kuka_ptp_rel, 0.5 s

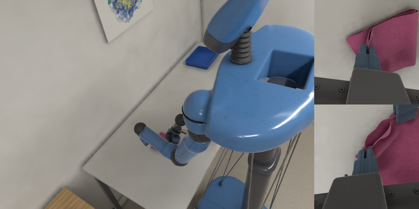R joints -27 -5 99 20 -67 -28, 430 43 839, 26 49 -83, 80 -59 -9, 2. L joints -12 19 75 17 -93 -15, 526 54 839, -6 -29 -96, -46 -84 28, 3. Torso joints 738. Base. Camera -194 735 2086, 50 -54 -68, -82 -55 -16

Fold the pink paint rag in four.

R: PTP_REL {A1 -0.73, A2 0.36, A3 -1.73, A4 -0.13, A5 1.53, A6 0.25}
R: GRIP(1.0)
L: PTP_REL {A1 0.57, A2 0.08, A3 -2.77, A4 -0.03, A5 2.40, A6 -1.34}
L: GRIP(5.3)
